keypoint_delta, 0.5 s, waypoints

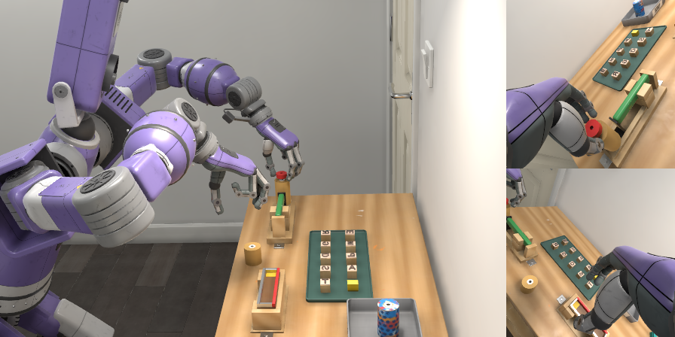R -74 593 1218, 0 100 0, 97 0 24, 60, tips 15 9 125, 24 84 125, 6 84 125, -10 40 66. L 20 686 1569, 0 100 1, -85 -1 52, 34, tips 15 -22 125, 24 -71 125, 6 -71 125, -10 -40 66. Base. Camera 796, -3 39 92, 100 8 0

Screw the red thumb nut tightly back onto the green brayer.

R500500500504500501496500499t500501500i500500500m500500500r500500500 L501500501500499453500499545t500501500i500500500m500500500r500500500 B500500500
